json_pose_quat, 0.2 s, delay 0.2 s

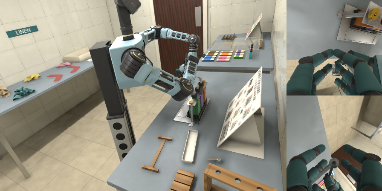R 362 238 161, -19 72 -67, -63 43 64, 35, tips 19 -26 131, 19 25 131, -19 23 131, -19 -23 131. L 431 251 179, -22 -28 -93, -28 -90 33, 0, tips 19 5 131, 19 -8 131, -19 -11 132, -19 8 132. Base. Camera 153 -1004 686, -7 89 -46, 99 -1 -17
{"right": {"position": [0.362, 0.238, 0.161], "rotation": [0.053, -0.350, 0.844, 0.403], "gripper": 0.035, "thumb": [0.019, -0.026, 0.131], "index": [0.019, 0.025, 0.131], "middle": [-0.019, 0.023, 0.131], "ring": [-0.019, -0.023, 0.131]}, "left": {"position": [0.431, 0.251, 0.179], "rotation": [0.158, 0.971, -0.158, -0.088], "gripper": 0.000, "thumb": [0.019, 0.005, 0.131], "index": [0.019, -0.008, 0.131], "middle": [-0.019, -0.011, 0.132], "ring": [-0.019, 0.008, 0.132]}, "base": [0.000, 0.000, 0.000]}

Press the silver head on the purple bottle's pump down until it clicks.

{"right": {"position": [0.368, 0.215, 0.182], "gripper": 0.033, "thumb": [0.019, -0.025, 0.131], "index": [0.019, 0.024, 0.131], "middle": [-0.019, 0.023, 0.132], "ring": [-0.019, -0.024, 0.131]}, "left": {"thumb": [0.019, 0.003, 0.129], "index": [0.019, -0.005, 0.129], "middle": [-0.019, -0.004, 0.129], "ring": [-0.019, 0.001, 0.129]}}
